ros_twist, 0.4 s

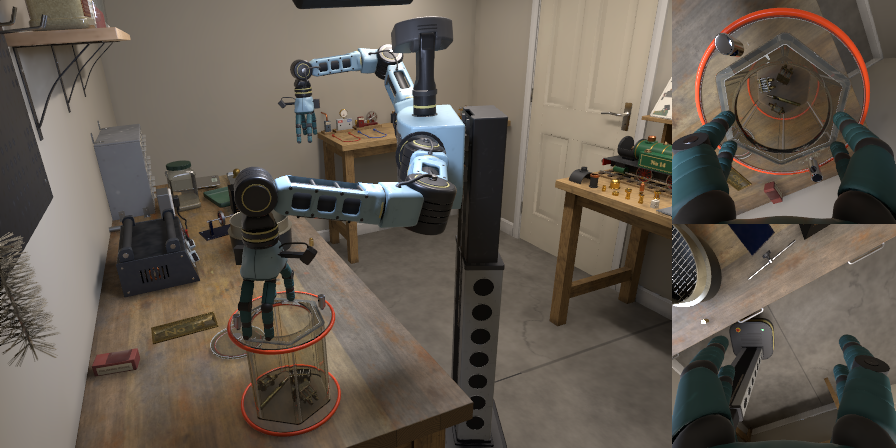R 438 -333 300, -1 0 -100, 1 -100 0, 112, tips 19 -66 131, 19 66 131, -19 66 131, -19 -66 131. L 356 630 193, 1 0 -100, 11 99 0, 102, tips 19 59 131, 19 -59 131, -19 -62 131, -19 62 131. Base. Camera 139 1324 642, 12 -92 -38, -99 -11 -6

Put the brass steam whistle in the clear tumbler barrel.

right_twist: {linear: {x: 0.000, y: 0.000, z: 0.000}, angular: {x: 0.00, y: 0.00, z: 0.00}}
right_gripper: {position: 0.112}
right_thumb: {thumb_x: 0.000, thumb_y: 0.000, thumb_z: 0.000}
right_index: {index_x: 0.000, index_y: 0.000, index_z: 0.000}
right_middle: {middle_x: 0.000, middle_y: 0.000, middle_z: 0.000}
right_ring: {ring_x: 0.000, ring_y: 0.000, ring_z: 0.000}
left_twist: {linear: {x: 0.000, y: 0.000, z: 0.000}, angular: {x: 0.00, y: 0.00, z: 0.00}}
left_gripper: {position: 0.096}
left_thumb: {thumb_x: 0.000, thumb_y: -0.008, thumb_z: 0.002}
left_index: {index_x: 0.000, index_y: 0.011, index_z: 0.004}
left_middle: {middle_x: 0.000, middle_y: 0.024, middle_z: 0.010}
left_ring: {ring_x: 0.000, ring_y: -0.022, ring_z: 0.008}
cmd_vel: {linear: {x: 0.000, y: 0.000}, angular: {z: 0.000}}
